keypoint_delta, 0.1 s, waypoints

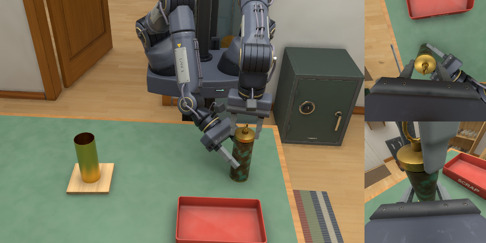R 181 713 798, 66 47 -59, -67 0 -74, 55. L 181 616 799, 0 100 -1, -97 0 24, 56. Base. Camera 1623, 1 59 81, 100 -1 0

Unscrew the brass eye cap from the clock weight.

R501499501493502494502502505 L501500501489500503510500497 B500501500
